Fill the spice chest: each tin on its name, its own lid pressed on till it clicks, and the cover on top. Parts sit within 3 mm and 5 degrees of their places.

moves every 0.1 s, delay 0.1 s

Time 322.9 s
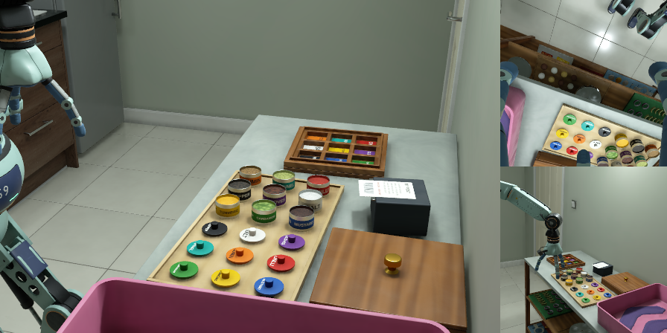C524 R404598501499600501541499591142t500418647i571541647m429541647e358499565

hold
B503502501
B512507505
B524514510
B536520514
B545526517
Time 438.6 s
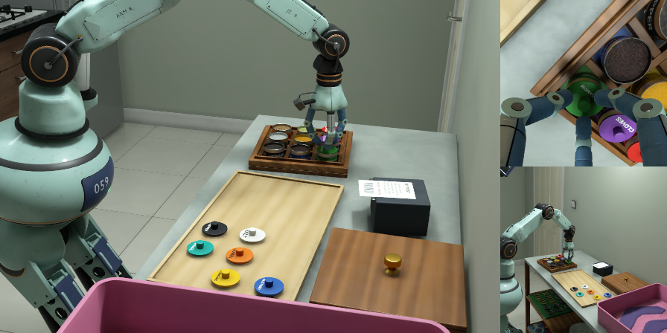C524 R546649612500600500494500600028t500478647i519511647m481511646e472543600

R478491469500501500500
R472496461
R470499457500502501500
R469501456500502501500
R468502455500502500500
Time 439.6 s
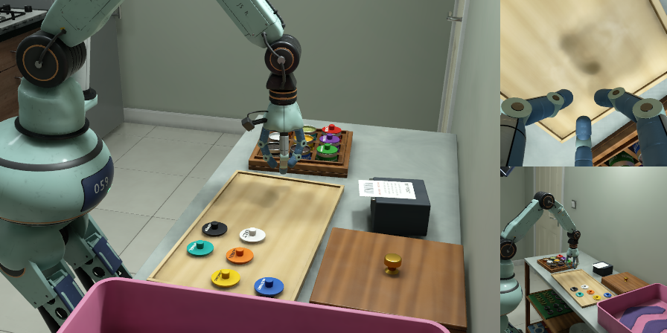C524 R514646569501600500499500600028t500478647i519511647m481511646e455521580

R468501455499502500500
R468501455499502500500
R468502455
R468502455499502501500
R469501455499502501500
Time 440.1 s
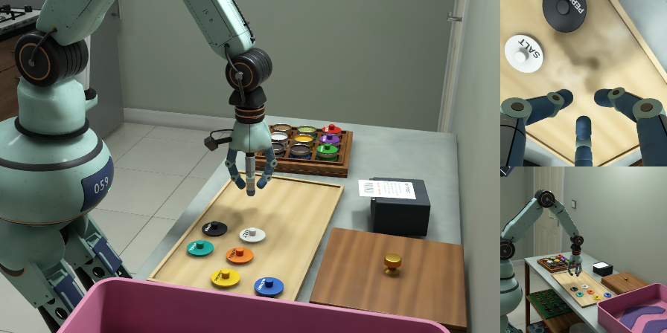C524 R497647545501600501503499600028t500478647i519511647m481511646e447517569

R468501456499502501500
R468502455
R468502456500502500500
R472504461
R477505469
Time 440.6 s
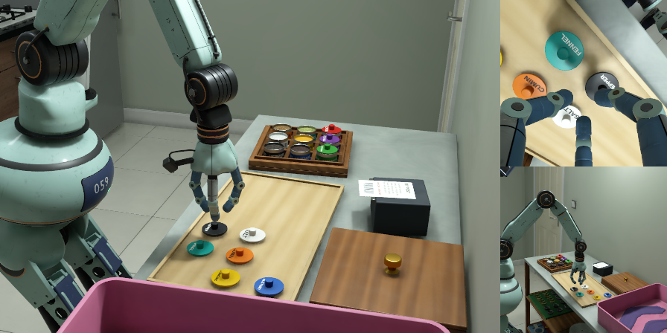C524 R479648522501600501507499600028t500478647i519511647m481511646e440516558

R485507478499500501500
R491509487
R495507493
hold
hold
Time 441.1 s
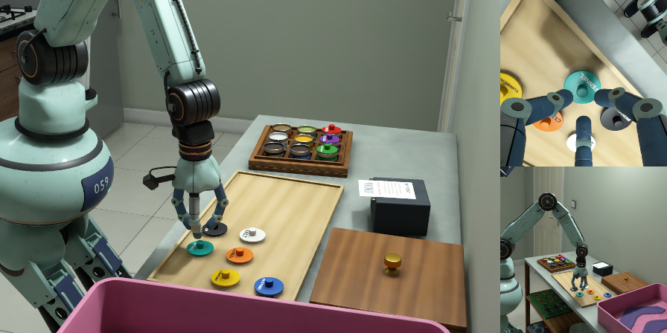C524 R473651513500600501507499600028t500478647i519511647m481511646e439519552

hold
R501504501
R501510501
R500514500
R500515500
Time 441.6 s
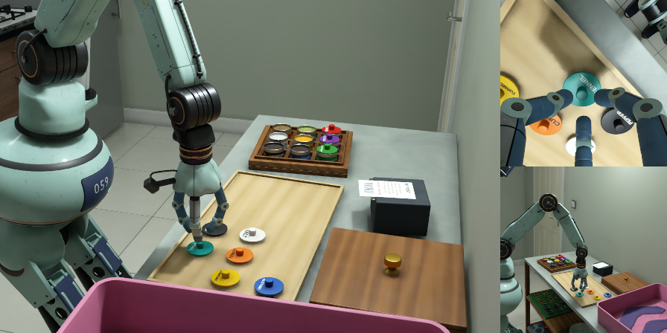C524 R473654513500600500507500600028t500478647i519511647m481511646e440520551

R500513500
R500509500t500505500i495497500m503498501
R500505500
R500504500t500505500i495497500m504498500
Rt500505500i495497500m505497500
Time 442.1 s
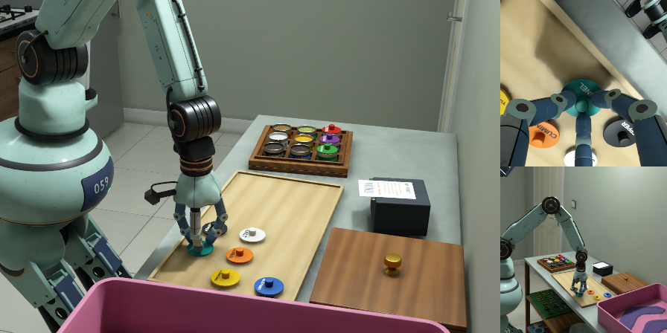C524 R473659513500600500507500600020t500482647i515509647m483510647e442523549

Rt500505500i495497500m505497500
Rt500500499i495497500m505497500
Rt500501499i499499499m502499499
Rt500507497i493496496m507496496
Rt500512495i487493492m513493492
Rt500515493i483491489m517491489
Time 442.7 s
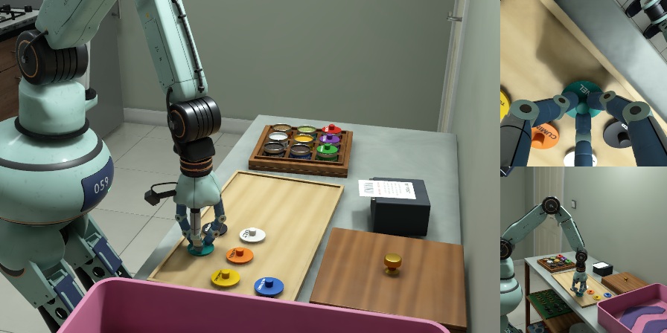C524 R473659513500600500507500600012t500485647i511506647m487507647e442523548

Rm516490490
R500497500t500513494
R500493501
R501486503
R503478506
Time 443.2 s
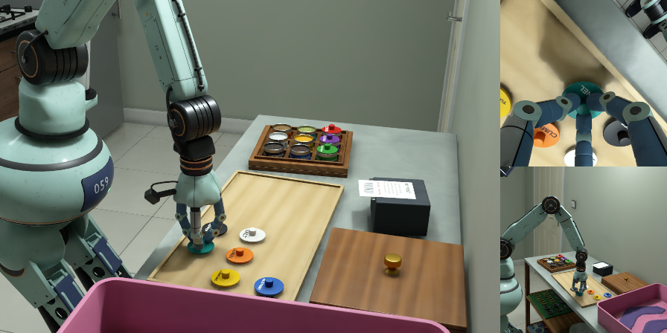C524 R473658513500600500507500600010t500487646i510506646m488507646e442523549

R507474514
R512475527
R517480538500499500500
R521489545
R523496549500498500500
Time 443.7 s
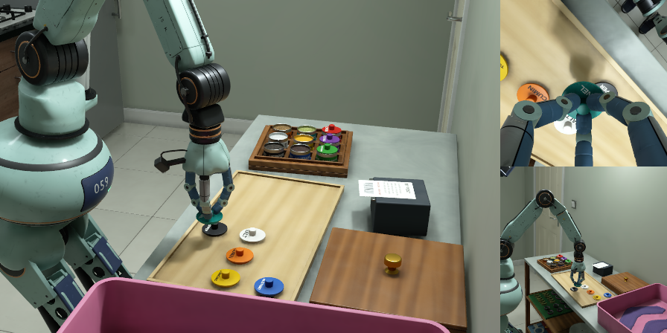C524 R478646524500600500506500600010t500487646i510506646m488507646e438514559

R523499550501498500500
R523499550
R522499549501499500500
R523499550501498500500
R523499550
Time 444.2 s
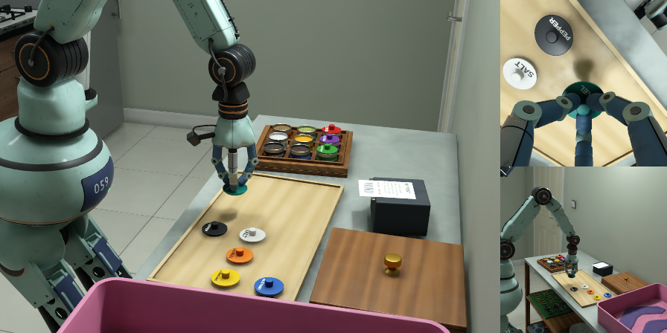C524 R491645551500600499504501600010t500487646i510506646m488507646e442513572

R523499551501498499500
R523498550
R523498550501499500500
R523499550501499500500
R522499550501498500500
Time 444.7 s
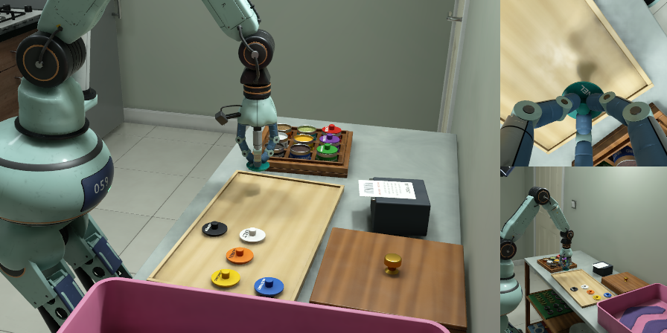C524 R504644578500600499501501600010t500487646i510506646m488507646e448515583

R522499550
R522499550501498500500
R523499549
R523499550501499499500
R522499550501499499500
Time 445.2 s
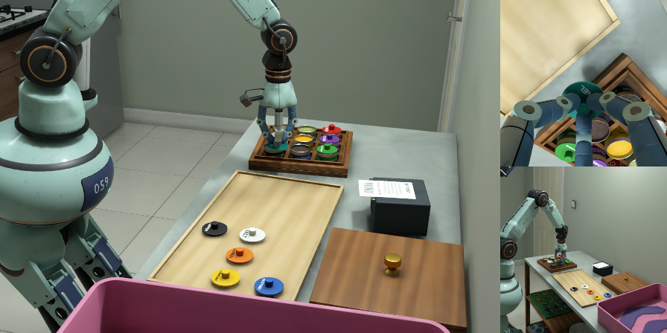C524 R516643604499600500498500600010t500487646i510506646m488507646e455520595

R522498549500498500500
R522498549500498500500
R522499549i485490490
R522499549501499499500
R521500545
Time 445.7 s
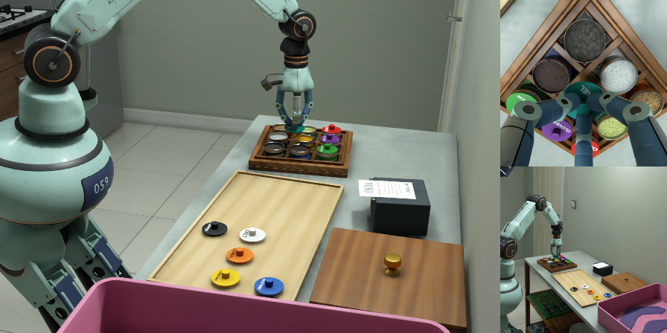C524 R528643631500600499495501600010t500487646i510506646m488507646e462530608

R517501538
R513503529
R509504519
R505504511
hold
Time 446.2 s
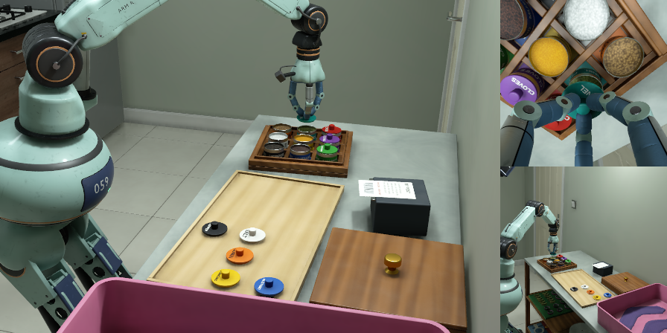C524 R537644649500600499494501600010t500487646i510506646m488507646e467541618

hold
hold
hold
R500505499
R499510499
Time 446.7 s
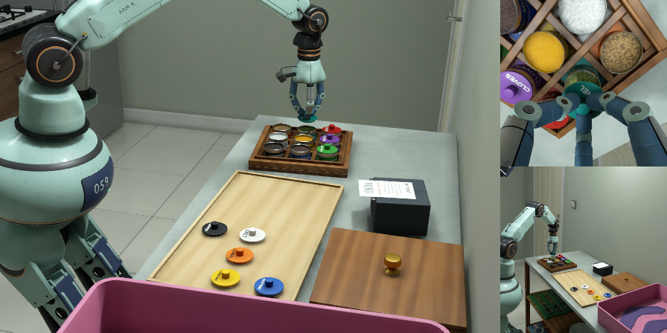C524 R537644650500600500494500600010t500487646i510506646m488507646e467541618

R499513499
R500512500
R501509500
R500507500m515489490
R500507500
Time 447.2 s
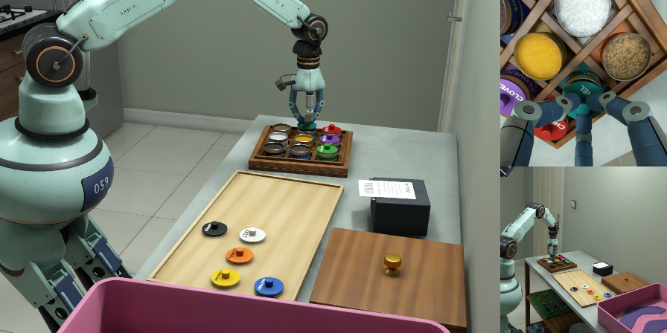C524 R537650650500600500494500600010t500487646i510506646m488507646e468544619

R500507500
R500507500
R500509500
R500509500
Ri484491490m516491490
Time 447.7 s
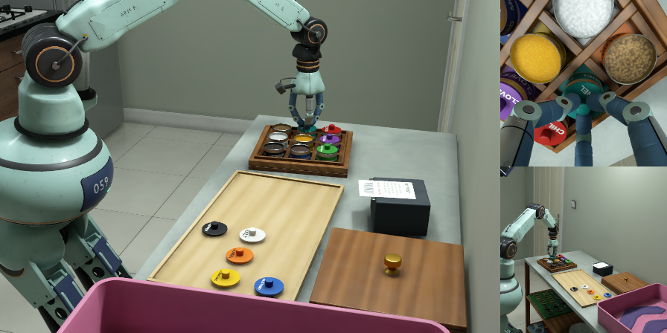C524 R537652650501600500494500600009t500488646i510506646m488507646e469545619

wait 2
R500504501t500506497i492495496m508495496
R500500501t500499500i500499500m500499500
R500499500t500498500i502501500m498501500
R500498500t500496500i503502500m497502500
R500494498t500493500i507504500m494504500
R499489496t500493500i507504500m494503500
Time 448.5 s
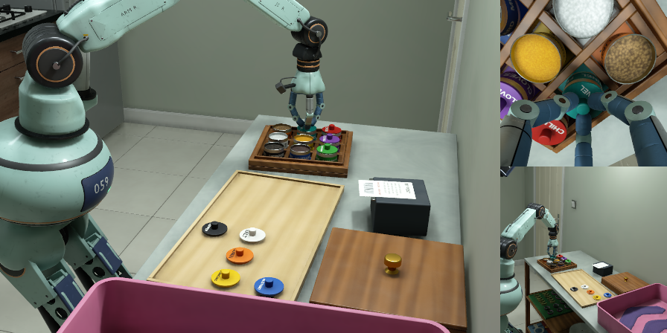C524 R537651650500600500494500600015t500485646i512507646m486508647e469545619

R496487487m497502500
R492487476
R489490464
R487495456
R486499451500501501500
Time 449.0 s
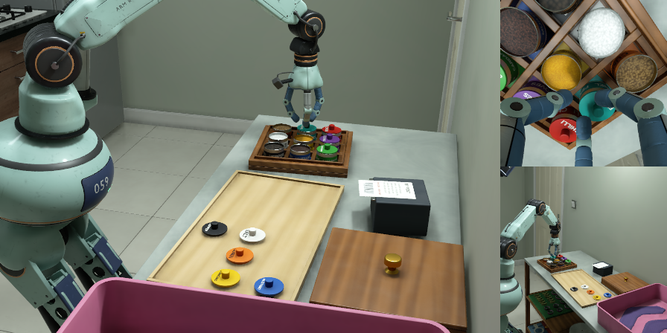C524 R534646640501600500494500600028t500478646i519511646m481511646e465536613

R485500449
R484501447499501500500
R484501447499501500500
R484501448500502501500
R484501449
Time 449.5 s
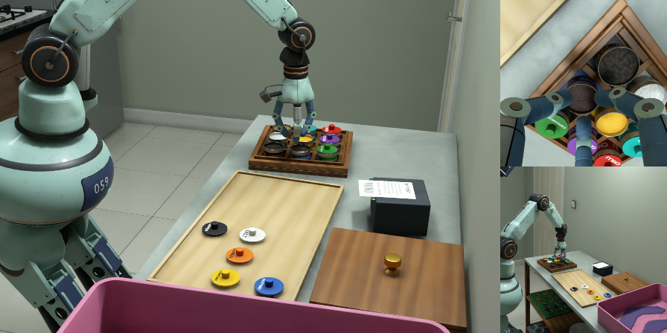C524 R526645612501600500496500600028t500478646i519511646m481511646e460526599

R485501449499501500500
R484501448499501500500
R484501448499502500500
R484501447
R485501448
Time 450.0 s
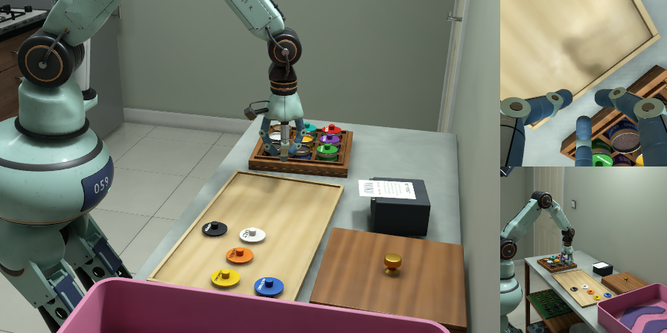C524 R517646585500600500499500600028t500478646i519511646m481511646e455521586

R485501447499501501500
R484502447499502501500
R484501448
R484501448499502500500
R484501448
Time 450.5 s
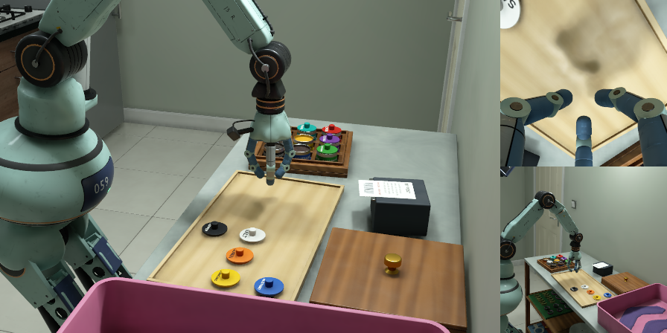C524 R508647556500600500501500600028t500478646i519511646m481511646e451520573

R485501448
R485501448500501500500
R484501448500502500500
R484501448499502500500
R484501448
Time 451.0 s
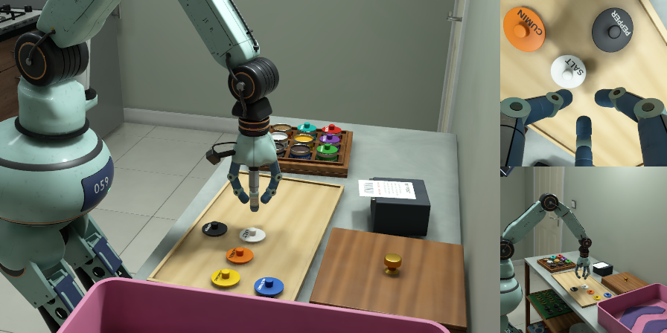C524 R499647528500600501504499600028t500478646i519511646m481511646e448521560

R484501448499501501500
R484501448
R484502450499501500500
R486503456
R489505464
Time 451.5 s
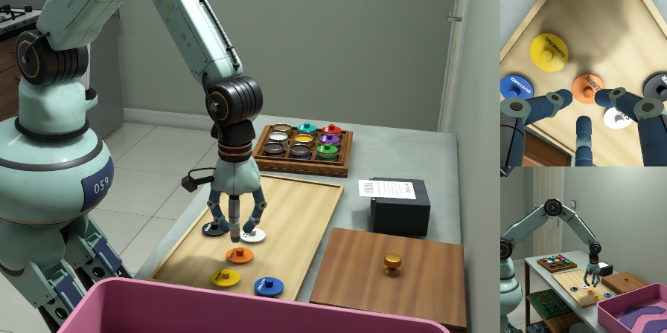C524 R490648501500600501506499600028t500478646i519511646m481511646e445527547

R493508474
R496509484
R498506493
hold
R500500500
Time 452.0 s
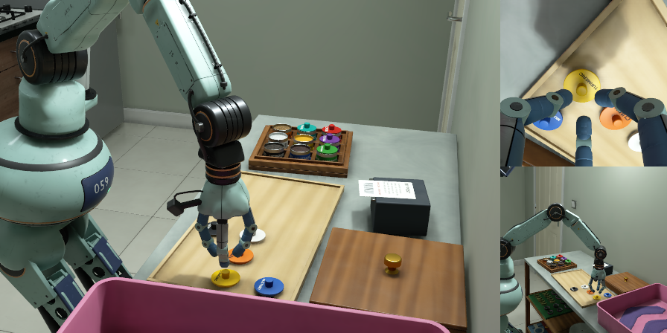C524 R487651488500600500506500600028t500478646i519511646m481511646e444532539

hold
R500501500
R499505500
R499510500
R500514500
R500515499
